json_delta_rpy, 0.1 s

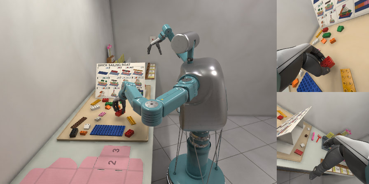R 433 -351 324, 0 0 -100, 99 -14 0, 96, tips 15 -12 123, 21 106 124, 4 106 125. L 507 263 64, 0 0 -100, -94 34 0, 27, tips 15 -26 124, 21 -67 125, 4 -68 125. Base. Camera 40 1137 617, 33 -86 -40, -94 -34 -5

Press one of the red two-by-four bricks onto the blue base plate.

{"left": {"position": {"x": -0.6, "y": 9.1, "z": -0.3}, "rotation": {"roll": 0.0, "pitch": 0.0, "yaw": -4.2}, "grip": 0.12}}
